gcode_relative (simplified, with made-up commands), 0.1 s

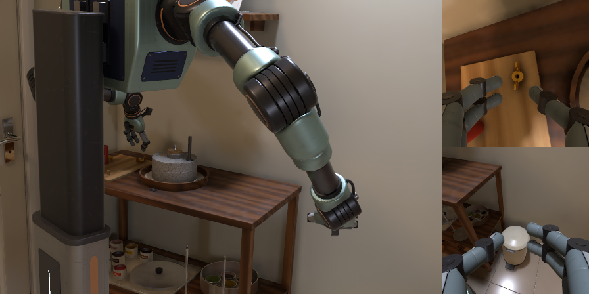R 355 -411 988, 72 51 -47, 61 -79 7, 27, tips 0 -22 145, 12 21 147, -12 21 146. L 464 538 952, 39 30 -87, 11 -95 -28, 32, tips 0 25 146, 12 -24 147, -12 -23 146. Base. Camera -711 -1111 1490, 67 69 -26, 72 -69 5

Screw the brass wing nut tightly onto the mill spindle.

T1 G91 G1 X0.0 Y0.0 Z0.0 A0.0 B0.0 C0.0 S26.9
T2 G91 G1 X4.1 Y3.7 Z-5.6 A-3.0 B4.0 C0.3 S32.1
